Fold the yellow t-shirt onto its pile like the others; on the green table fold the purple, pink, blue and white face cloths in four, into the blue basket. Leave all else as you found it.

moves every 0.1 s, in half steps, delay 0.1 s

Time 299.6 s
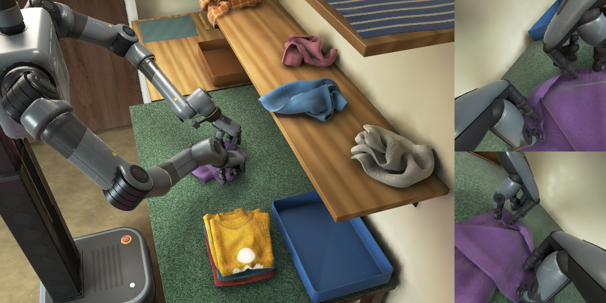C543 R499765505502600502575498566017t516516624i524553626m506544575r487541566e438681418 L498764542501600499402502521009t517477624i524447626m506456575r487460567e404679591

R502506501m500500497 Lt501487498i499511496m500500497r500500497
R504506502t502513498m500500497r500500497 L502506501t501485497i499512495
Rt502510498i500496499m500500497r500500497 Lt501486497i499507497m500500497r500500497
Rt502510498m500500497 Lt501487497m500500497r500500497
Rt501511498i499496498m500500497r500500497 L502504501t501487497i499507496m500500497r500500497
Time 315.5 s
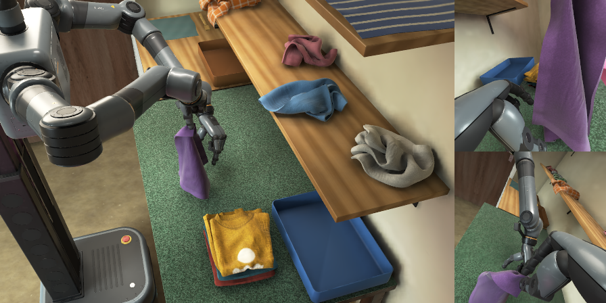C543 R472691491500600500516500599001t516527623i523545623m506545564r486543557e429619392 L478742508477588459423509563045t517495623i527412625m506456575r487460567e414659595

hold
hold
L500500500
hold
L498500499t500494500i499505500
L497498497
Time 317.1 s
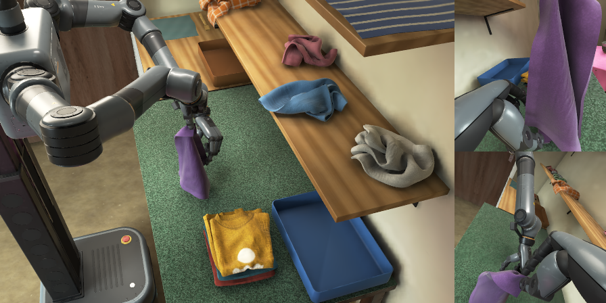C543 R472691491500600500516500599001t516527623i523545623m506545564r486543557e429619392 L476742506477588458423509563025t517484623i526428625m506456575r487460567e414657595

Lt500496500i500505500
Lt500496500i500505500
Lt500496500i500505500
Lt500496500i500505500
Lt500496500i500505500
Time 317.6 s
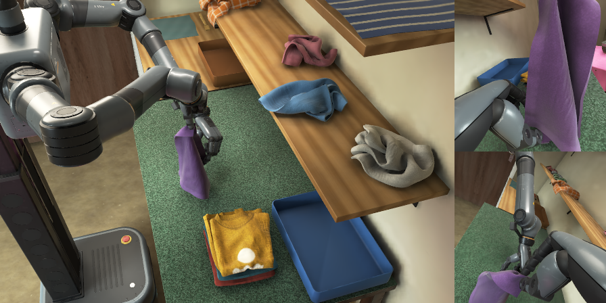C543 R472691491500600500516500599001t516527623i523545623m506545564r486543557e429619392 L476742506477588458423509563016t517478623i525435625m506456575r487460567e414657595

Lt500496500i500505500
Lt500496500i500506500
Lt500496500i500506500
Lt500496500i500506500
Lt500495500i500506500
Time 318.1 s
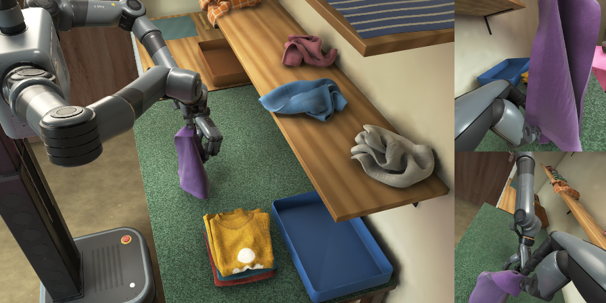C543 R472691491500600500516500599001t516527623i523545623m506545564r486543557e429619392 L476742506477588458423509563006t517472624i524444625m506456575r487460567e414657595

Lt500495500i500505500
Lt500495500
Lt500495500i500505498
Lt500495500i500504499
Lt500494500
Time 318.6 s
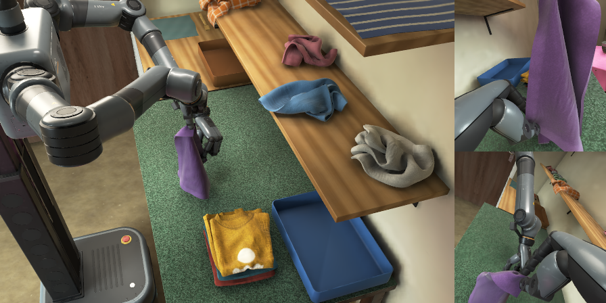C543 R472691491500600500516500599001t516527623i523545623m506545564r486543557e429619392 L476742506477588458423509563000t517467624i524450625m506456575r487460567e414657595

Lt500495499i500504499
Lt501491497i499510496m500500498r500500498
Lt501486495i499516493m500500497r500500497
Lt502484495i499516493
Lm500500497r500500497
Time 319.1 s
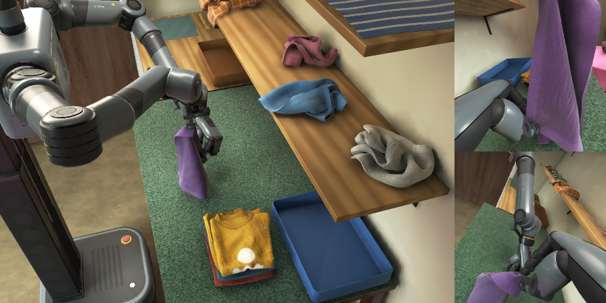C543 R472691491500600500516500599001t516527623i523545623m506545564r486543557e429619392 L476742506477588458423509563000t517467624i524452624m506456572r487460564e414657595

Lm500500497r500500497
Lm500500497
Lm500500497r500500497
Lm500500497
R498498499 L499498502502498501500m500500497r500499497
L497494507503496499500m500500497
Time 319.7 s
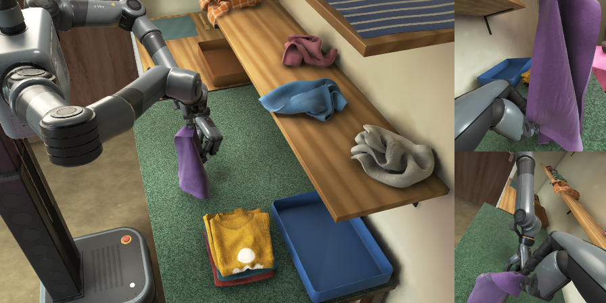C543 R472691491500600500516500599001t516527623i523545623m506545564r486543557e429619392 L476742506477588459423509563000t517467624i524452624m506456567r487460559e414657595

R496500498 L496492516505494498500m500500497r500499498e506458507
R496500498 L491490518507494499500m500499498r500499498e506454507
R494500498 L482484517505494498500
R494498498 L479480520506492496500m500499499r500499499
R492500499 L479480526508488497500
